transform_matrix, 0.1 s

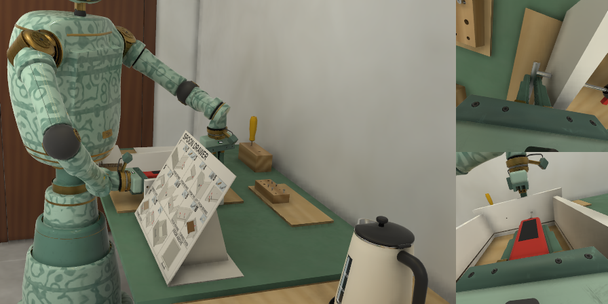R 372 -16 79, 72 70 -2, 70 -72 0, 42. L 499 136 89, 2 12 -99, -72 -69 -10, 11. Base. Camera 1033 -1454 644, -29 92 -28, 95 32 7
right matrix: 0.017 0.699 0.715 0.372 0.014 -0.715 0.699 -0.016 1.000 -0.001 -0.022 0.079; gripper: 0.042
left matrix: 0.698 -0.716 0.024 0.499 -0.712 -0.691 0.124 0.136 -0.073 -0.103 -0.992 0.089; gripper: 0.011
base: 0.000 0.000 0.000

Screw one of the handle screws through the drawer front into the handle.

right matrix: 0.016 0.696 0.718 0.376 0.014 -0.718 0.695 -0.013 1.000 -0.002 -0.021 0.080; gripper: 0.032
left matrix: 0.691 -0.723 0.007 0.497 -0.719 -0.685 0.115 0.133 -0.078 -0.085 -0.993 0.089; gripper: 0.000
